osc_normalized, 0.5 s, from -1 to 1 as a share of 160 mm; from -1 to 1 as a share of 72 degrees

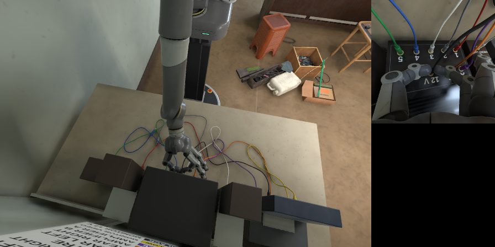R 749 113 109, 66 27 -70, -17 96 20, 4, tips 0 -16 158, 30 100 174, 0 11 160, -30 96 175. Base. Camera 876 158 863, -42 -10 -90, -22 98 0

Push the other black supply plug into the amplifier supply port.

[0.055, 0.006, 0.010, 0.000, 0.000, 0.000, 1.00, 0.000, 0.035, -0.021, 0.000, 0.000, 0.000, 0.000, -0.062, -0.042, 0.000, 0.000, 0.000, -0.002, 0.000, 0.000]
